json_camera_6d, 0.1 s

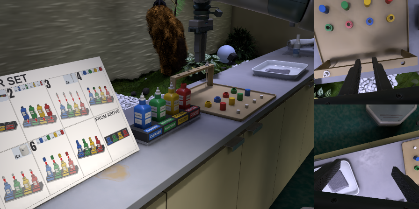R 665 -373 1571, 0 95 32, -86 16 -49, 128. L 183 -197 1478, 0 95 32, -60 25 -76, 28. Base. Camera 458, 1 -95 -32
{"right": {"position": [0.665, -0.373, 1.571], "rotation": [0.515, 0.277, -0.811, -0.857, 0.163, -0.489], "gripper": 0.128}, "left": {"position": [0.183, -0.197, 1.478], "rotation": [0.800, 0.191, -0.568, -0.599, 0.252, -0.760], "gripper": 0.028}, "base": [0.000, 0.000, 0.000]}

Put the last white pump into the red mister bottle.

{"right": {"position": [0.665, -0.373, 1.572], "rotation": [0.515, 0.276, -0.811, -0.857, 0.162, -0.489], "gripper": 0.128}, "left": {"position": [0.213, -0.216, 1.547], "rotation": [0.799, 0.197, -0.568, -0.601, 0.257, -0.757], "gripper": 0.028}, "base": [0.000, 0.000, 0.000]}
